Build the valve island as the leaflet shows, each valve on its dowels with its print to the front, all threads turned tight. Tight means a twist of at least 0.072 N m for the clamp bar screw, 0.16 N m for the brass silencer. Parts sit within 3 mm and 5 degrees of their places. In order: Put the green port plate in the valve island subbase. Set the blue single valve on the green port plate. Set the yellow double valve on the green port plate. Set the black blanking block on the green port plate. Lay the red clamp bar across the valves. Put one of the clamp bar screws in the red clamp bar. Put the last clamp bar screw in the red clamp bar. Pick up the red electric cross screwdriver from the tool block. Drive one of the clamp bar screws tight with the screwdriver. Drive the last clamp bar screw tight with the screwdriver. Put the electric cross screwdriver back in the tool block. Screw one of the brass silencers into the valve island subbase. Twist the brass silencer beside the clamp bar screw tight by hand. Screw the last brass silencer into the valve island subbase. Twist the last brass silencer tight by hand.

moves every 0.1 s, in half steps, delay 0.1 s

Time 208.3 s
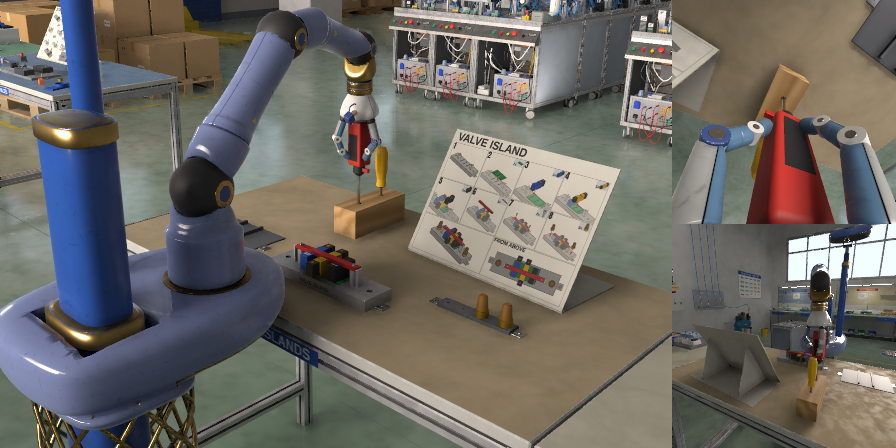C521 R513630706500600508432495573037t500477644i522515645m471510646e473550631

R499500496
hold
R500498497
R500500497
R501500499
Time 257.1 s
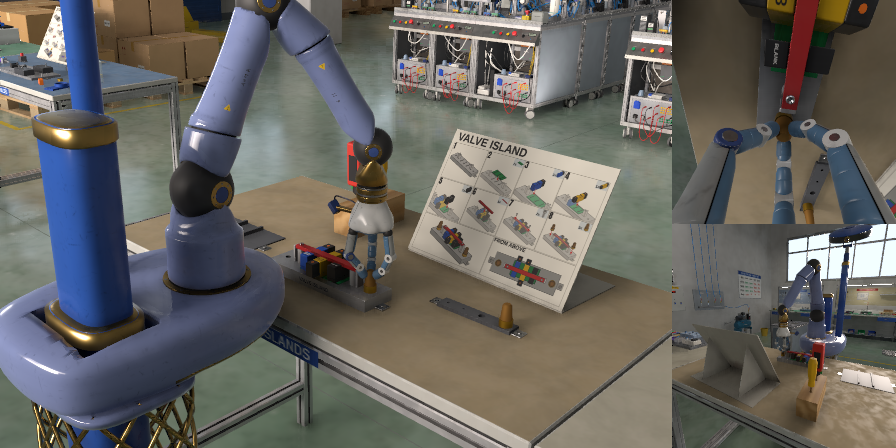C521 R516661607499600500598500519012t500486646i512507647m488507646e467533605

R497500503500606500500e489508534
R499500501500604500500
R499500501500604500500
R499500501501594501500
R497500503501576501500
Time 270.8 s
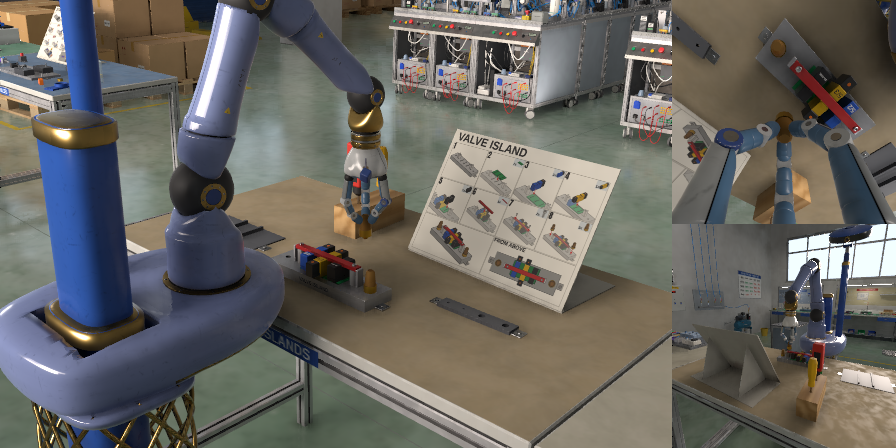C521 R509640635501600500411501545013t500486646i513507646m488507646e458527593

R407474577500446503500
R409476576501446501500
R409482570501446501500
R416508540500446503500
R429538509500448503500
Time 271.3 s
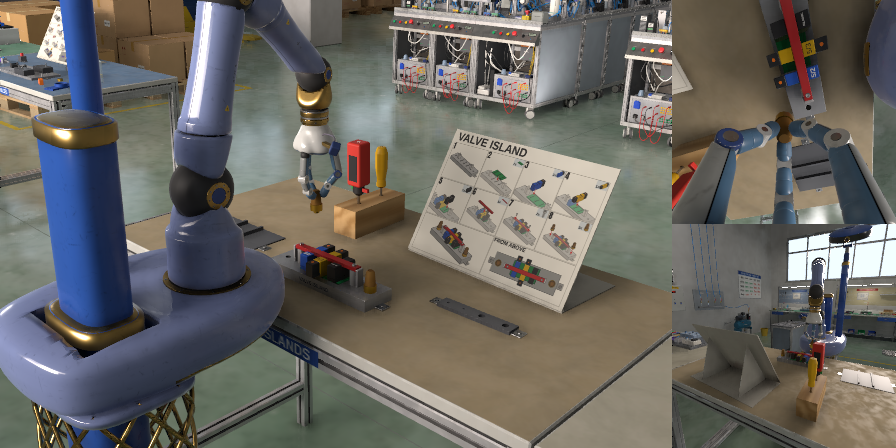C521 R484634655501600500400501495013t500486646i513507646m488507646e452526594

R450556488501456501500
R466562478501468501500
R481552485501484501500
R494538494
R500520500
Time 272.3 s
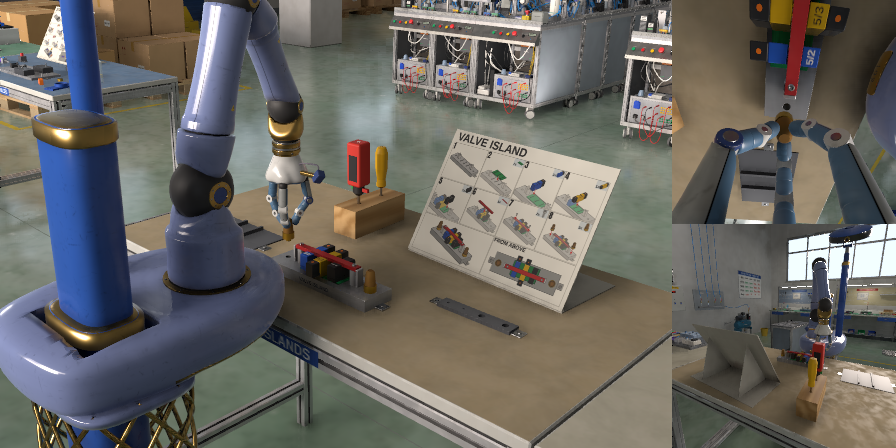C521 R473651652500600500406500466013t500486647i513507647m487507646e455528599

R500520494
R500526494497500497500
R500526494
R499522496499500499500t500512494i486491491m512492493
R499516499
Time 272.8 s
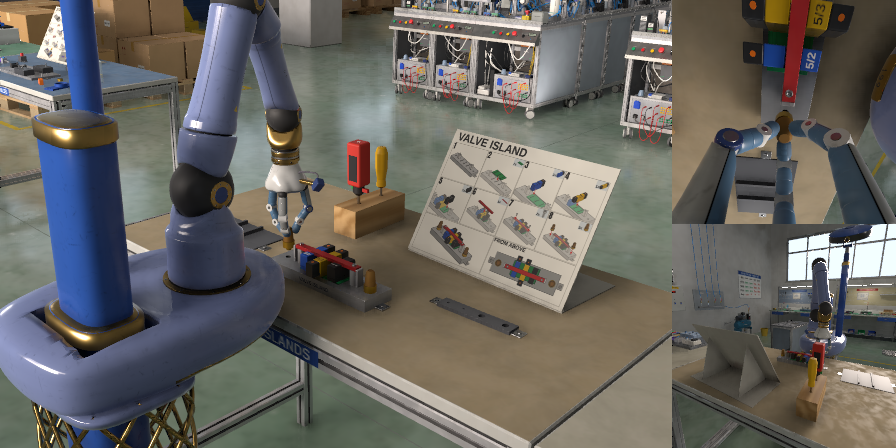C521 R473657650501600498406501465013t500486647i513507646m487507646e458530603

R500508500t500511494i487491492m511492494
hold
hold
hold
R500502500e494500506
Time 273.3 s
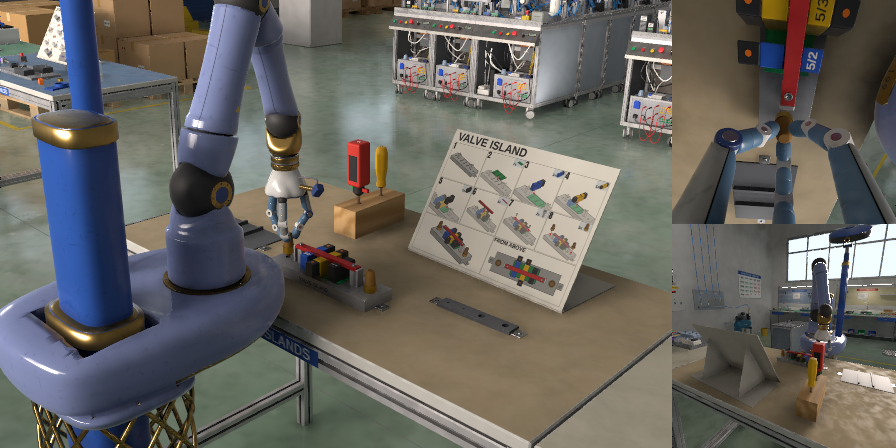C521 R473658650502600498406501465013t500485646i513507646m487507646e458530604

hold
R500504500
hold
R500504500
R500504500
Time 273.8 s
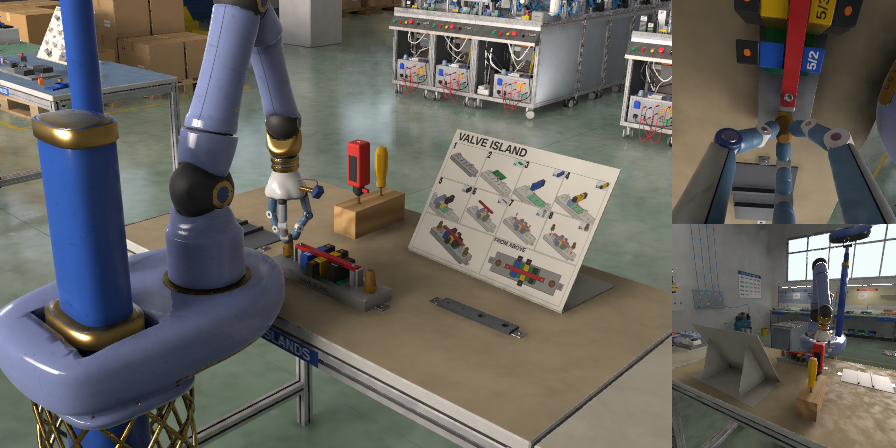C521 R473659650502600498406501465013t500485646i513507646m487507646e458530605

R500504500
R500500500
R500498500t500513494i486490491m513492493
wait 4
R501498499500508500500
R501498499501548501500t500511495i487492493m511493494
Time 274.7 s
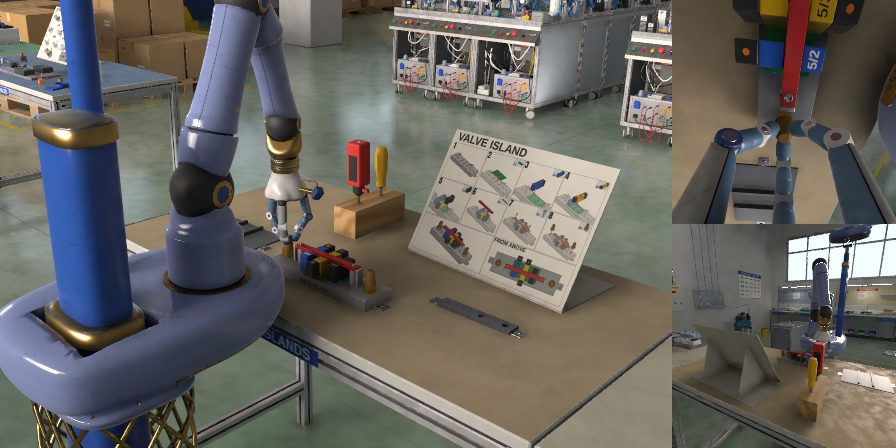C521 R473660650502600498406501465013t500485647i513507646m487507646e458530606

R501498499506590503500t500512494i486491492m512492493
R500498497504608501500t500514493i484490491m514491492
R500500497501612501500t500515492i482489489m515490491
R499500499500612500500t500516492i482489488m516489490
R499498499500612500500
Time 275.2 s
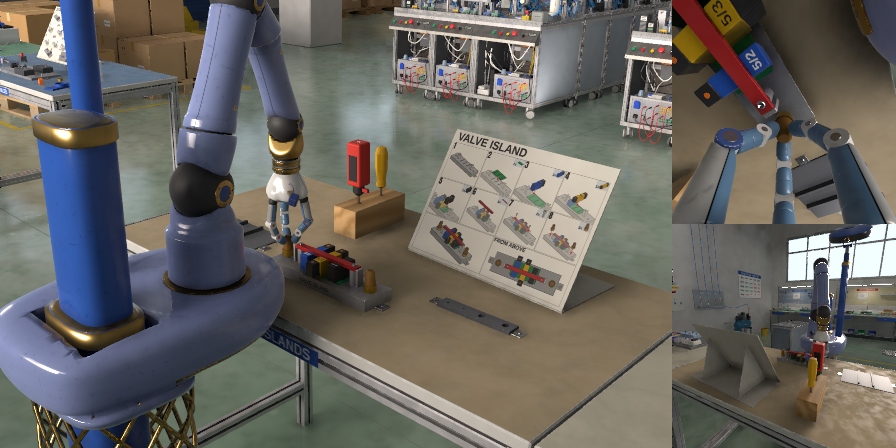C521 R473660650500600500414500552013t500486646i513507646m487507646e455530607

R499498499500610503500
R497498500500612503500
R497498500500614500500
R497498500500612500500
R497498500500610500500
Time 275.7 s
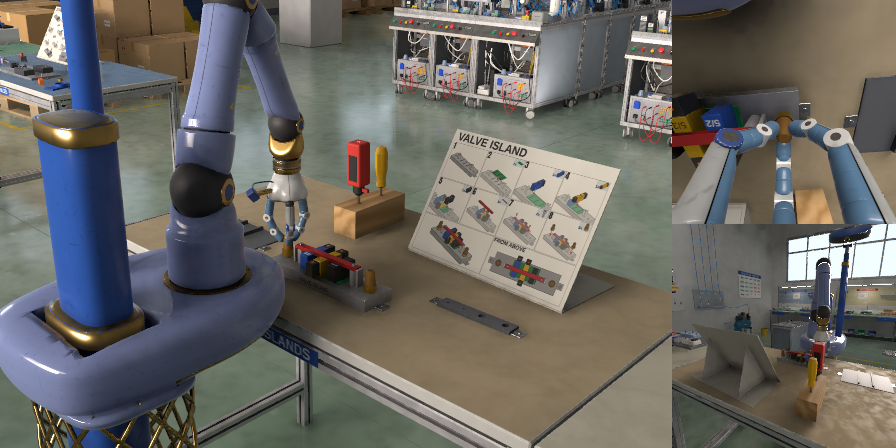C521 R473660650500600500505500600013t500486646i513507646m487507646e451530608

R496498501500612500500e477502512
R496498501501612501500
R497498503501612501500
R497498503499612501500
R497498503500612500500
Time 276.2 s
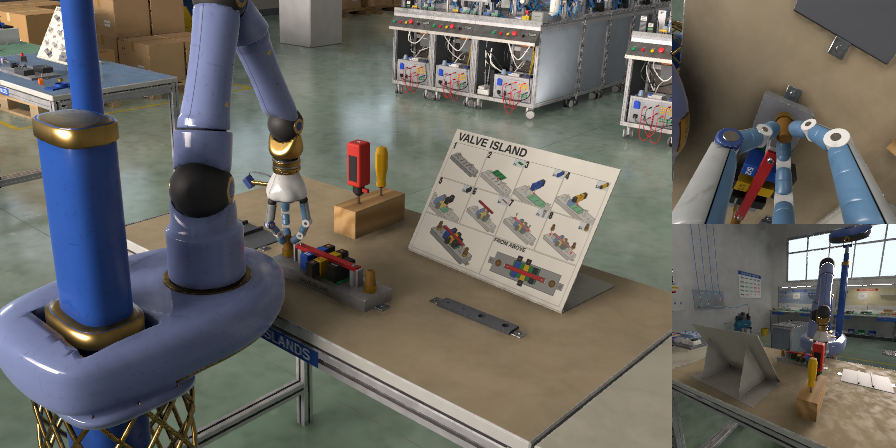C521 R473660650500600500590500544013t500486646i513507646m487507646e447531611

R497500503500612500500
R497500503501612501500
R499498504500612500500e475504512
R500498503500612500500
R500500503500612500500
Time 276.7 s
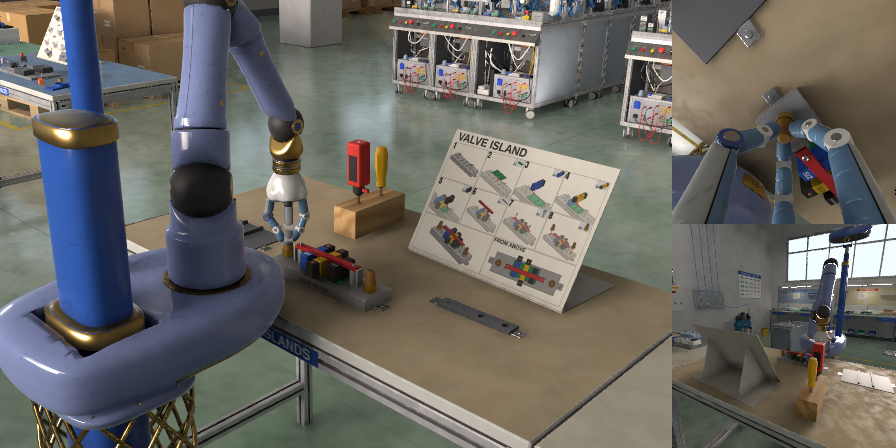C521 R473660650500600500581500442013t500487646i513508646m487508646e441532614

R500500503500612500500
R499500501500612500500
R499500501500610500500e468510516
R500500500500612500500
R500500500500604500500
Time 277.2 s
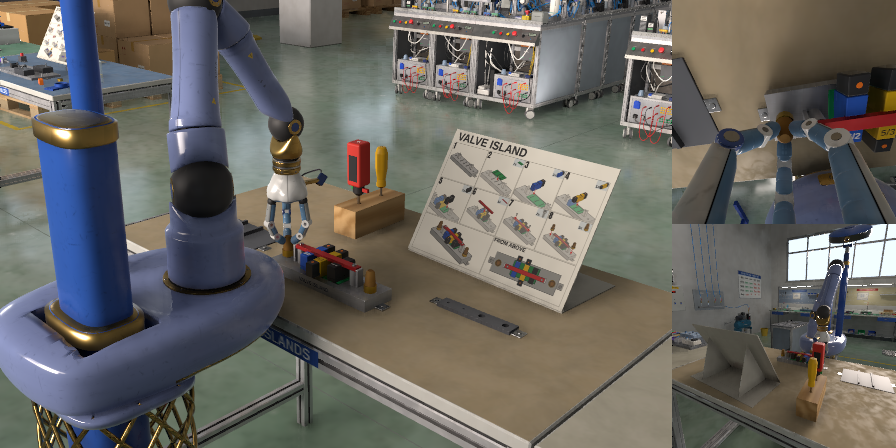C521 R473660650500600500487500401013t500487646i514507646m488508646e433534618

R500500500500562500500
R500500500500522500500
Rt500512494i483491491m513490492
Rt500510495i486492493m510491494
Rt500508496i489494494m507493495
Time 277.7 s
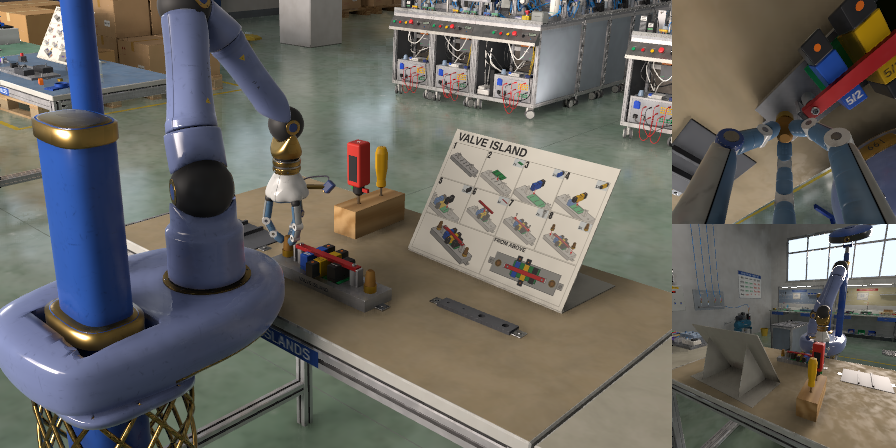C521 R473660650500600500450500413013t500486647i514507646m488508646e431535619

R497498500t500503499i496498499m503498499
R497496500500496500500t500500499i500501500m500501500
R497492500500480500500t500499500i501501500m499501500
R500490500500460500500t500499499i501501499m498501499
R501492499500430500500t500499500i501500499m498501500
R500498500500404500500
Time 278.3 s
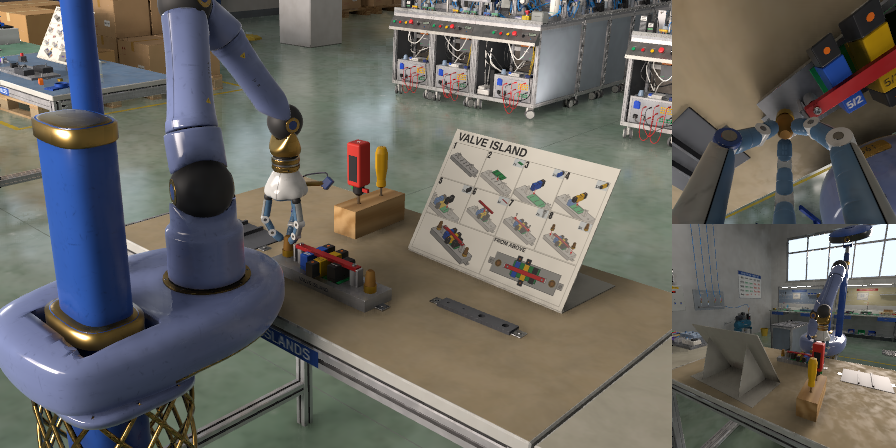C521 R473659650500600500472500404017t500484647i516508647m487508646e433533616

R500500500500394500500t500499500
R500498500500394500500t500498500i499500500m499500500
R500498500501394499500
R500498500501392499500i499501500m499500500
R501500499500394500500
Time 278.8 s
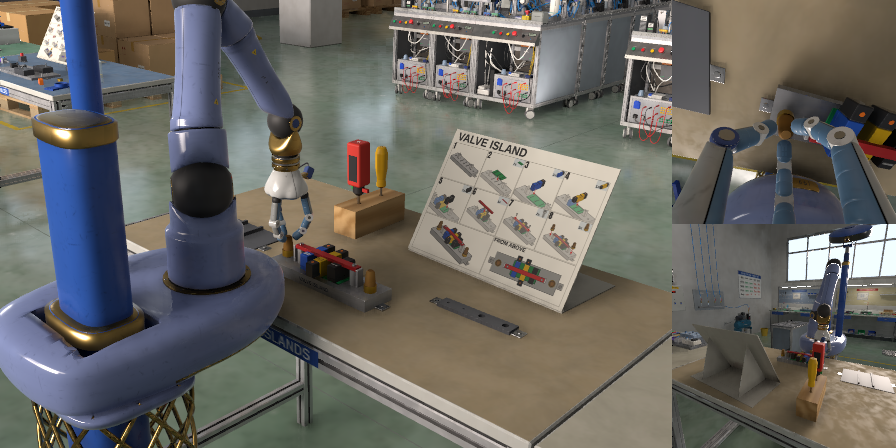C521 R473658650500600500566500425020t500482647i516508646m485509646e440531612

R500500500500394500500
R500498500500394500500m499500501
R500498500500392500500
R500498500500392500500
R500500500500394500500
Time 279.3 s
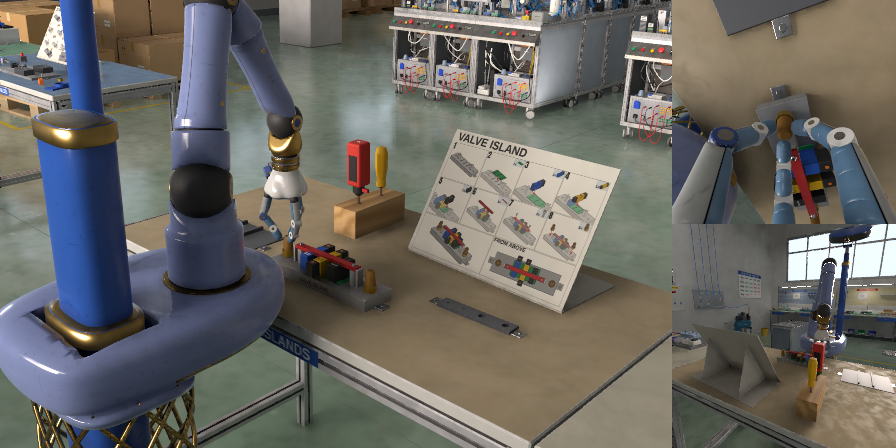C521 R473658650500600500600500508021t500482647i516509646m484509647e445530610

R501500499500394500500
R501500499500394500500
R500500500500392500500
R501498501500394500500
R501498501500392500500
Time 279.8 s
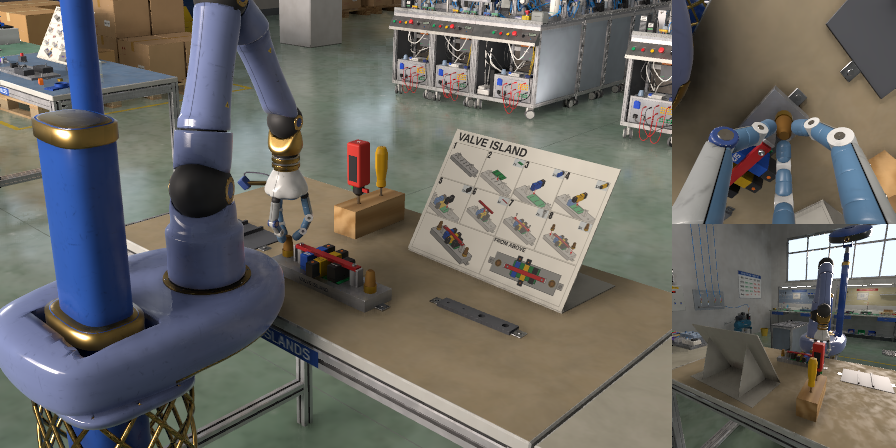C521 R473658650500600500535500594021t500482647i516509646m484509647e450529607

R500500500500392500500
R500500500500392500500
R500498500500394500500
R500498500500394500500e504500496
R501500499501392499500
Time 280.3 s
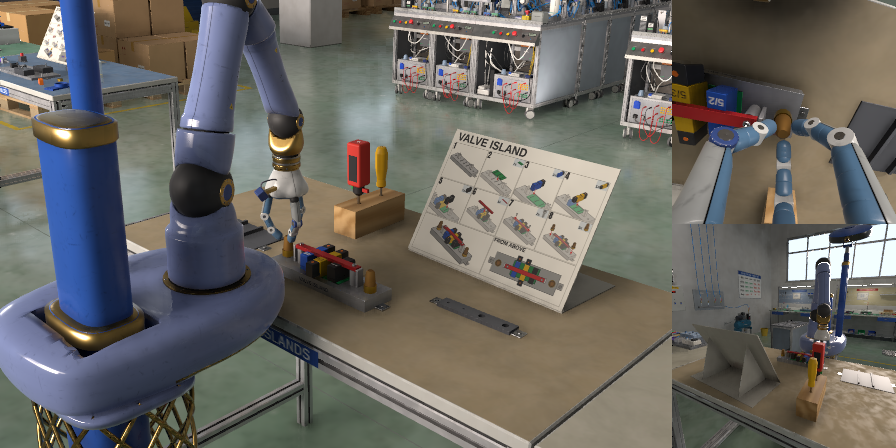C521 R473658650499600500438499578021t500482647i516509646m484509647e453529606

R500500500501394499500
R500500500499392499500
R500500500499392499500
R500500500500394500500
R500504497500400500500
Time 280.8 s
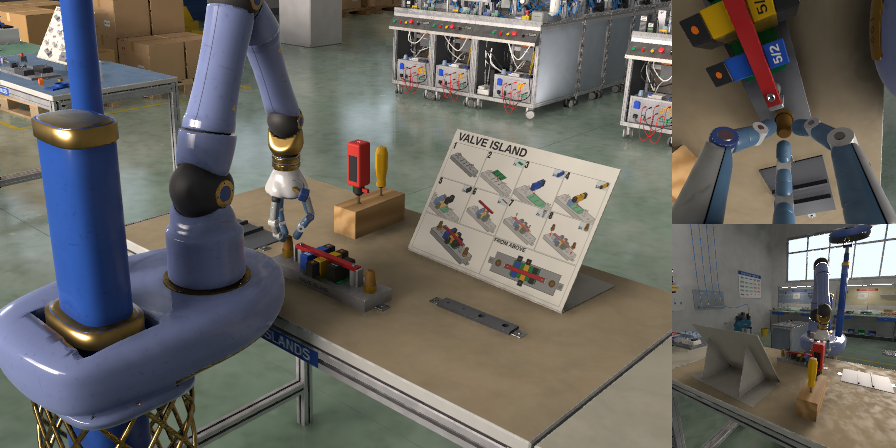C521 R473658650500600500401500487021t500482647i516509646m484509647e456530604

R500510497500412500500
R500508500500448500500
hold
R500498500500498500500
hold
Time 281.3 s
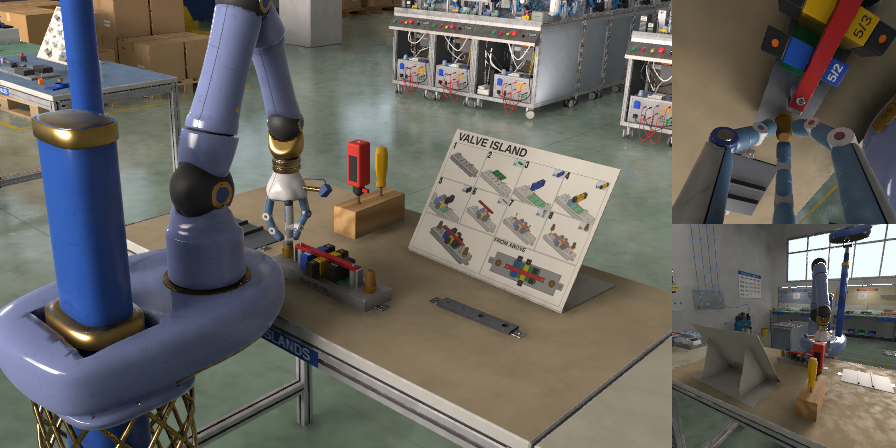C521 R473660650499600500421499439021t500482647i516509646m484509647e459530605

R500500500
Rt500503500i498499500m503498500
Rt500505500i496498500m505497500
Rt500505500m505497500
R500500500t500500499i496497500m506497500
Rt500504498i495497498m506497497
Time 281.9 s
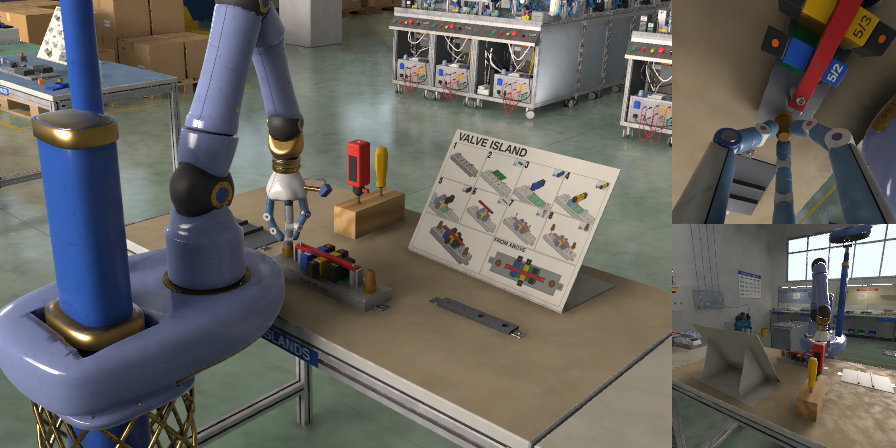C521 R473659650499600500421499439015t500483647i514508647m487507648e459530605

Rt500510495i488493493m513493492
Rt500516492i482490488m519490487
Rt500516492i482490488m519489487
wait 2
R500500500500508500500
R500500500500546500500
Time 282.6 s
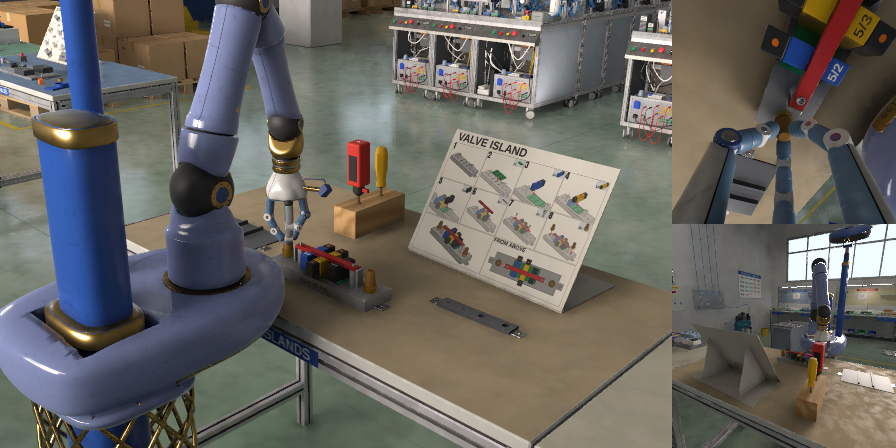C521 R473660650499600500419499441012t500485646i513507646m488507647e459530605

R500498500500588500500
R500500500500608500500
R500500500500610500500
R500498500500610500500
R499498499500610500500
